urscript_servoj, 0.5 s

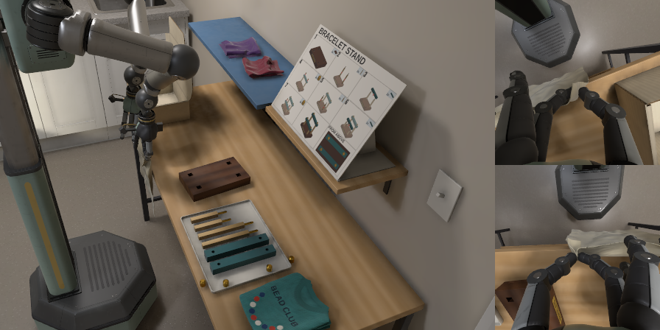R joints 74 19 -126 109 -56 -21 86, 299 -97 80, -11 -2 -99, -2 100 -1, 0, tips 0 -10 144, 23 77 145, 0 8 146, -23 77 145. L joints 74 18 -128 109 -60 -21 63, 296 125 77, -11 10 -99, 44 89 4, 0, tips 0 10 146, 23 -85 142, 0 -8 148, -23 -85 142. Torso joints 938. Base. Camera 76 -1490 1113, 33 72 -61, 92 -39 3
servoj([1.2915, 0.3297, -2.2037, 1.9065, -0.9703, -0.3735, 1.4950]) # right
rq_move(255) # right
set_thumb([0.000, -0.010, 0.144]) # right
set_index([0.023, 0.077, 0.145]) # right
set_middle([0.000, 0.008, 0.146]) # right
set_ring([-0.023, 0.077, 0.145]) # right
servoj([1.2948, 0.3170, -2.2270, 1.8993, -1.0411, -0.3688, 1.1022]) # left
rq_move(255) # left
set_thumb([0.000, 0.010, 0.146]) # left
set_index([0.023, -0.085, 0.142]) # left
set_middle([0.000, -0.008, 0.148]) # left
set_ring([-0.023, -0.085, 0.142]) # left
set_torso([0.938])
set_base([0.000, 0.000, 0.0000])

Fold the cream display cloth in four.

servoj([1.2592, 0.3489, -2.1759, 1.8538, -0.9448, -0.5519, 1.4213]) # right
set_thumb([0.000, -0.003, 0.141]) # right
set_index([0.023, 0.078, 0.145]) # right
set_middle([0.000, -0.001, 0.142]) # right
set_ring([-0.023, 0.078, 0.145]) # right
servoj([1.2566, 0.3345, -2.1899, 1.8437, -1.0366, -0.5575, 1.0878]) # left
set_thumb([0.000, -0.010, 0.136]) # left
set_index([0.023, -0.089, 0.140]) # left
set_middle([0.000, 0.020, 0.132]) # left
set_ring([-0.023, -0.089, 0.140]) # left
set_base([0.000, 0.000, 0.0002])
